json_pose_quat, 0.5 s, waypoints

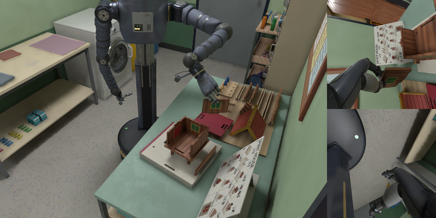R -157 -172 558, -63 68 -39, -27 -65 -71, 96, tips 15 -12 123, 21 106 124, 4 106 125, -13 107 122, -28 104 102. L 662 351 1118, 1 65 -76, -100 -4 -5, 3, tips 15 -37 125, 24 -54 126, 6 -57 125, -10 -42 56, -22 -42 51. Base. Camera 1608 60 1821, -78 4 -62, 4 100 1
{"right": {"position": [-0.157, -0.172, 0.558], "rotation": [0.416, -0.832, -0.023, 0.366], "gripper": 0.096, "thumb": [0.015, -0.012, 0.123], "index": [0.021, 0.106, 0.124], "middle": [0.004, 0.106, 0.125], "ring": [-0.013, 0.107, 0.122], "little": [-0.028, 0.104, 0.102]}, "left": {"position": [0.662, 0.351, 1.118], "rotation": [0.254, -0.682, 0.645, 0.233], "gripper": 0.003, "thumb": [0.015, -0.037, 0.125], "index": [0.024, -0.054, 0.126], "middle": [0.006, -0.057, 0.125], "ring": [-0.010, -0.042, 0.056], "little": [-0.022, -0.042, 0.051]}, "base": [0.000, 0.000, 0.000]}

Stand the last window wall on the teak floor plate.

{"right": {"position": [-0.156, -0.173, 0.558]}, "left": {"position": [0.732, 0.252, 1.105], "rotation": [0.281, -0.595, 0.727, 0.198], "gripper": 0.000, "thumb": [0.018, -0.050, 0.121], "index": [0.022, -0.047, 0.124], "middle": [0.006, -0.052, 0.123], "ring": [-0.011, -0.042, 0.056], "little": [-0.021, -0.042, 0.051]}}
